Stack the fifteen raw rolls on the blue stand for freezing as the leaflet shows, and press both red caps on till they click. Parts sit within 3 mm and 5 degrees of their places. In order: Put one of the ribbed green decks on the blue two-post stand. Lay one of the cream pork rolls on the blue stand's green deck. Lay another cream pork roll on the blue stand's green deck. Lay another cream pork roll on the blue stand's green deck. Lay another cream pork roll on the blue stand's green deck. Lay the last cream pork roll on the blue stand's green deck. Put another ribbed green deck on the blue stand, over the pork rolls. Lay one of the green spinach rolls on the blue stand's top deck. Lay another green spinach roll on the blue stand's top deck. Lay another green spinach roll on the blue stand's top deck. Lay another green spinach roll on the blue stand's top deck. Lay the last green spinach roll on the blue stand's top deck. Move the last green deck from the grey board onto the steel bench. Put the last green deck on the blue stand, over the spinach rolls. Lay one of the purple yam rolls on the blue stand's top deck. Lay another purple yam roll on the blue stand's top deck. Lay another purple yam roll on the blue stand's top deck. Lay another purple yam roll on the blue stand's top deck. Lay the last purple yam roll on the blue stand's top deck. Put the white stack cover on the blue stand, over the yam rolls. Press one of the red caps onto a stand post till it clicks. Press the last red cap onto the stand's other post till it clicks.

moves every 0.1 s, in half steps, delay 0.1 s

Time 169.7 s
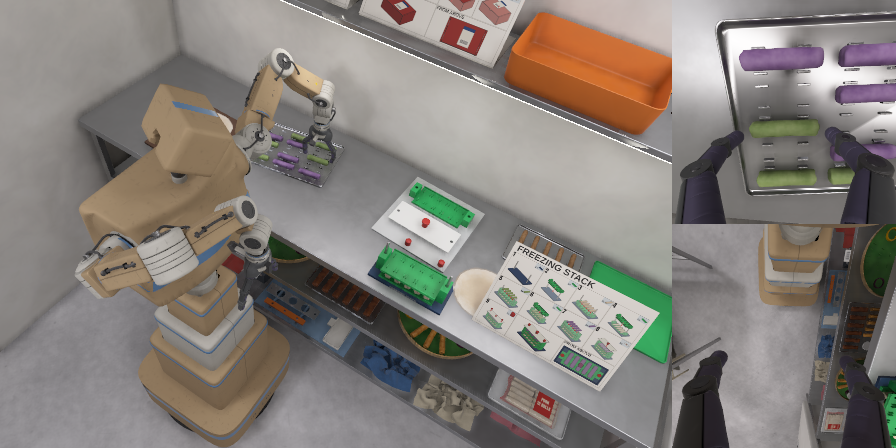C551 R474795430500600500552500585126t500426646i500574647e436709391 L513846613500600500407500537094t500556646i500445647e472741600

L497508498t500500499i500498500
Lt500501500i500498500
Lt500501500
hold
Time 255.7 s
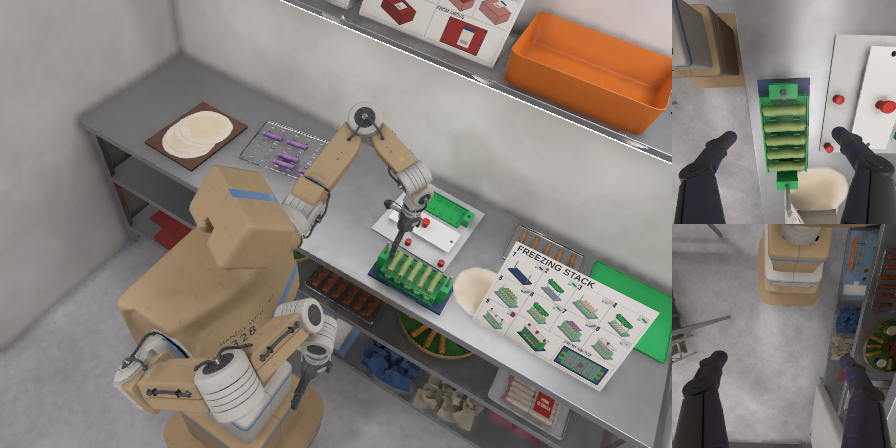C551 R512795367500600500553500585126t500426646i500574647e473709329 L579811487500600500553500585111t500564646i500436647e538721516

B501501500
B505507500
B511520500
B519533500
B525542500
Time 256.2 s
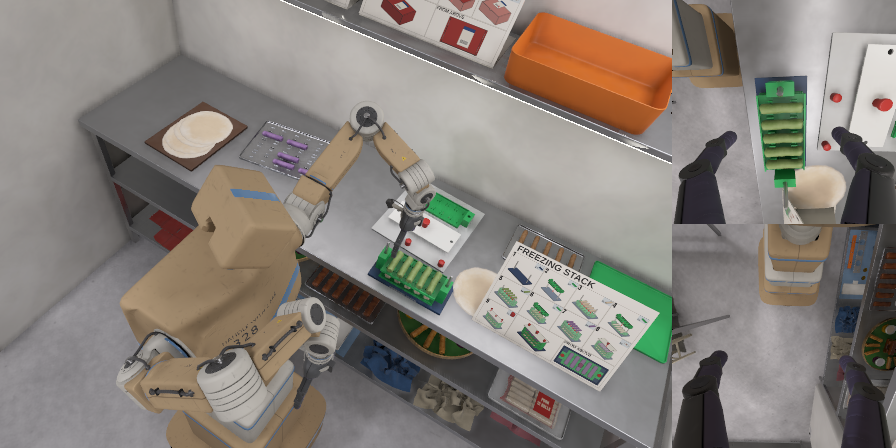C551 R515795368500600500553500585126t500426646i500574647e477709331 L582811488501600501553499585111t500564646i500436647e542721518

B527547500
B528549500
B525543501
B520535501
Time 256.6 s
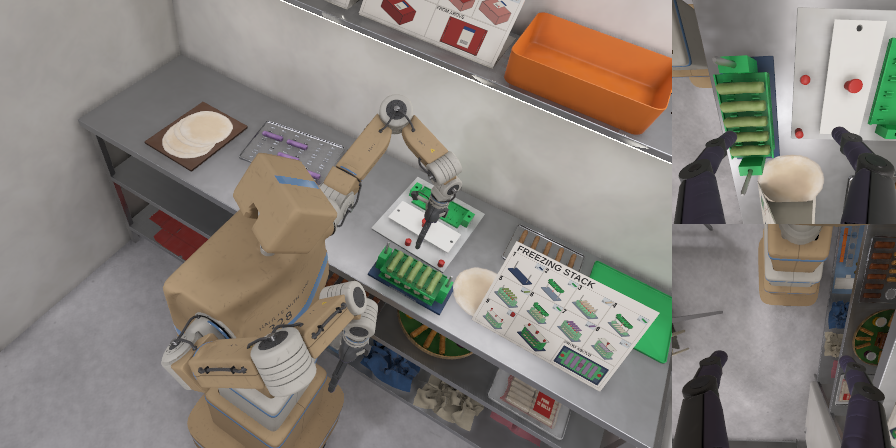C551 R536796380499600500553501585126t500426646i500574647e497709342 L603812499500600500553500585111t500564646i500436647e561721528

B513522500
hold
hold
hold
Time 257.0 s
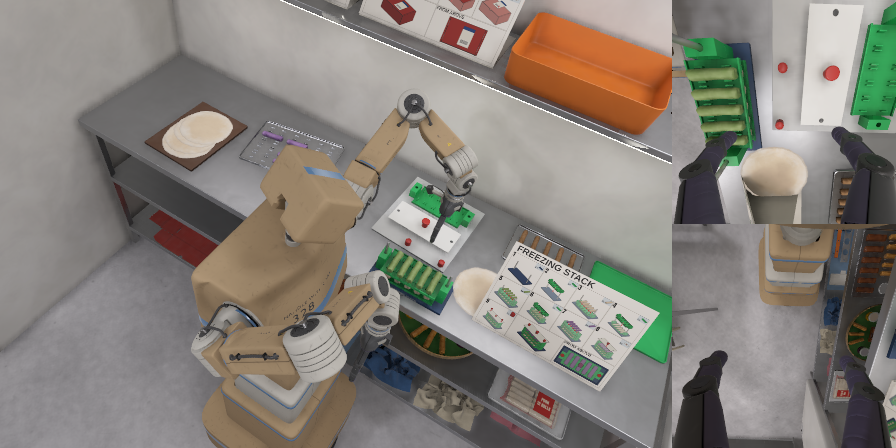C551 R546796385499600500553501585126t500426646i500574647e506709346 L613812504500600500553500585111t500564646i500436647e571720534

hold
hold
L506502522
L510504543500502500500
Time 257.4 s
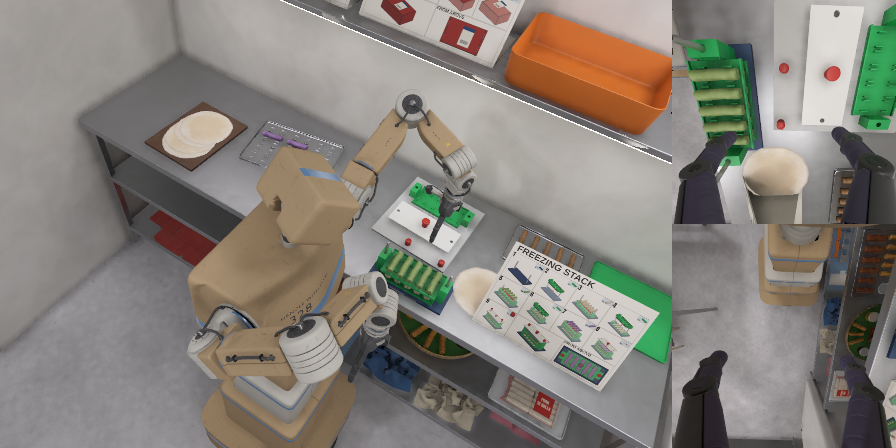C551 R546795385500600500553500585126t500426646i500574647e507709347 L613812504500600500553500585111t500564646i500436647e571721534

R492496498 L517508570
L527512594500502500500
L533516611501502498500
L534520617501504498500
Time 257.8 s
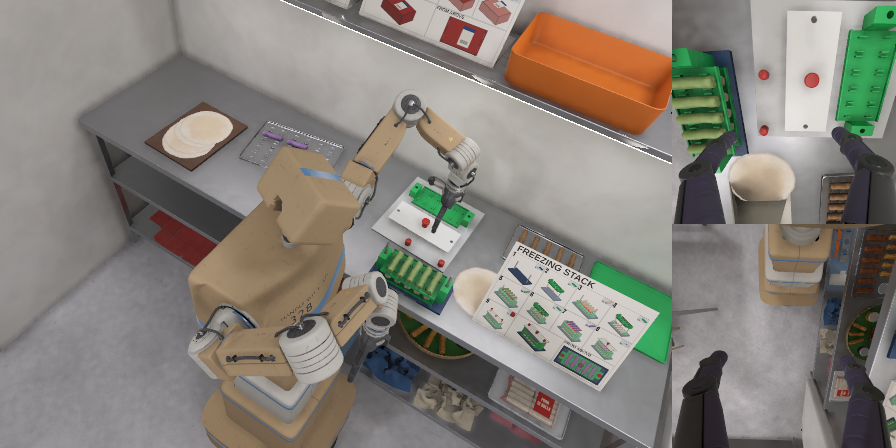C551 R545795384500600500553500585126t500426646i500574647e506709346 L617814518500600499554501584111t500564646i500436647e569723537

L534520617
L534522617503504499500
L533536611
L530550600503502499500
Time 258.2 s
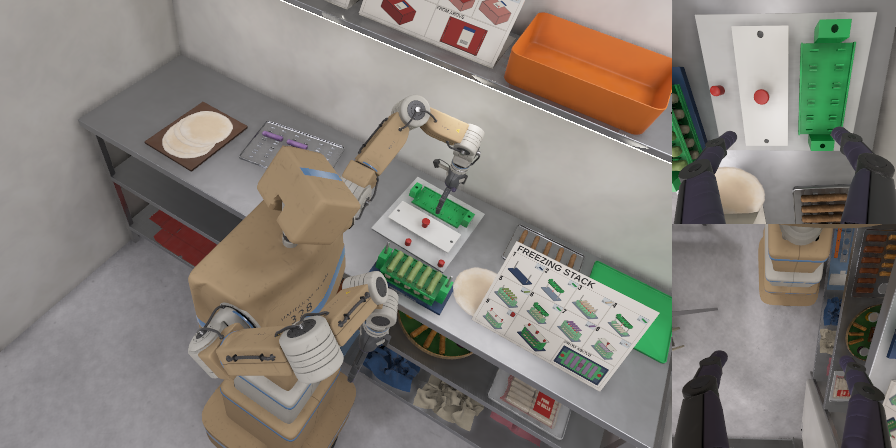C551 R545795384500600500553500585126t500426646i500574647e506709346 L625819543499600499556501583111t500564646i500436647e573728538

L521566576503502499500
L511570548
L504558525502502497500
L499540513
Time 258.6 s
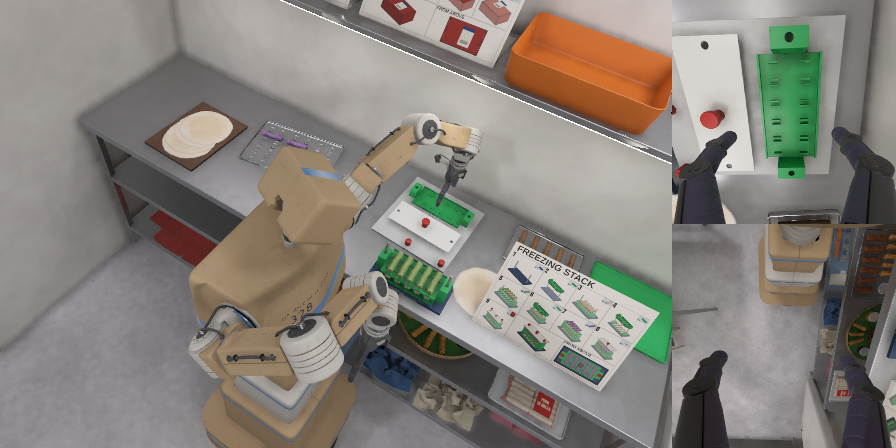C551 R546795384500600500553500585126t500426646i500574647e506709346 L630832560498600499557502582111t500564646i500436647e582740535

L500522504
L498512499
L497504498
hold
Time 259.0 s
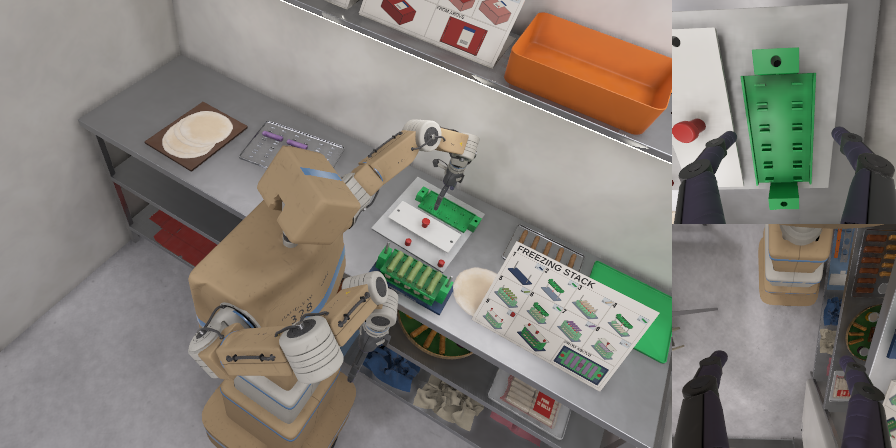C551 R545795384500600500553500585126t500426646i500574647e506709346 L631839562499600500558501582111t500564646i500436647e584745535

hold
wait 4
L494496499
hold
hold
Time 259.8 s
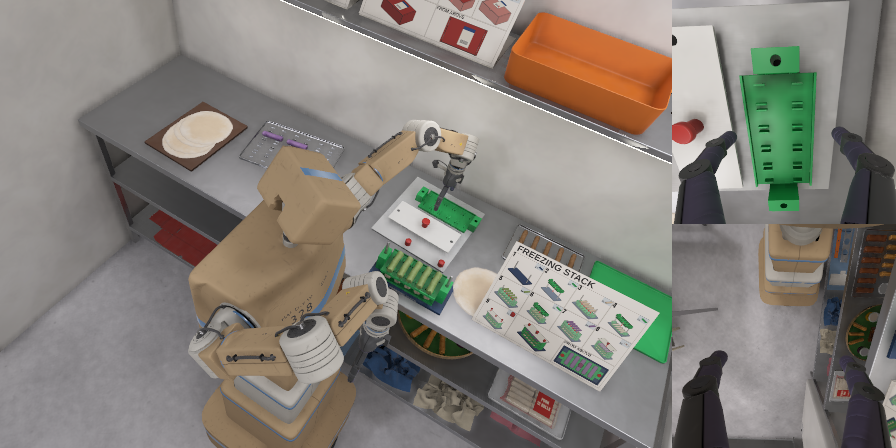C551 R545795384500600500553500585126t500426646i500574647e506709346 L631839562500600500558500582111t500564646i500436647e583745536

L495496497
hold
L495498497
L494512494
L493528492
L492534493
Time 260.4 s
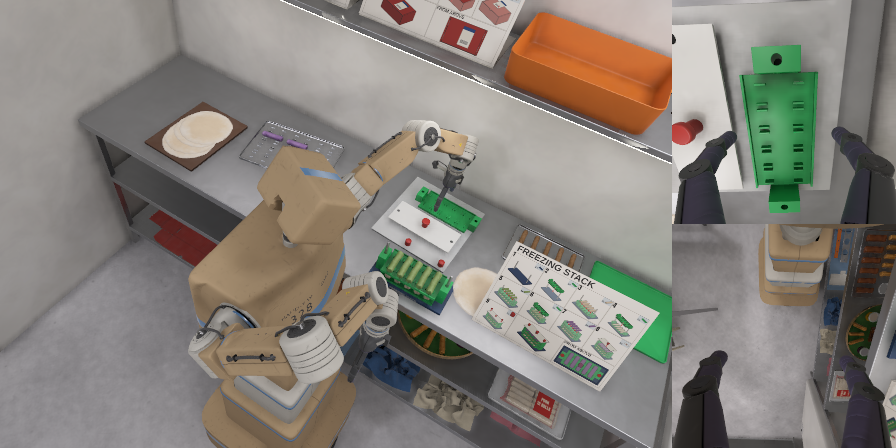C551 R545795384500600500553500585126t500426646i500574647e506709346 L631841561500600500558500582111t500564646i500436647e584746536

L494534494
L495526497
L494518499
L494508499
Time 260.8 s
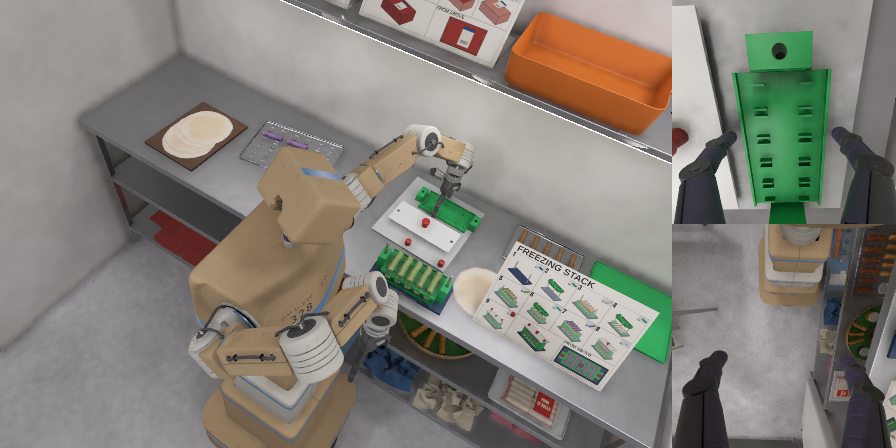C551 R546795384500600500553500585126t500426646i500574647e506709346 L631849560499600500558500582111t500564646i500436647e585750535

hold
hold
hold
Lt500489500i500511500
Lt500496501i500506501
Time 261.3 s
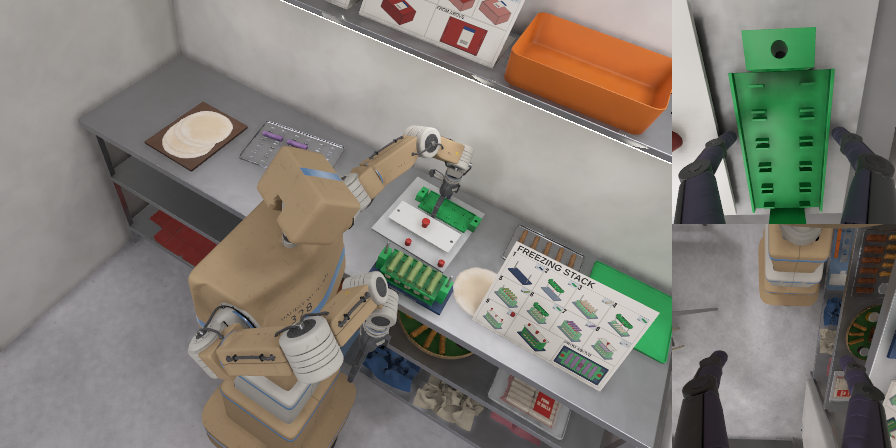C551 R545795384500600500553500585126t500426646i500574647e506709346 L631850560500600500558500582111t500564646i500436647e585751536

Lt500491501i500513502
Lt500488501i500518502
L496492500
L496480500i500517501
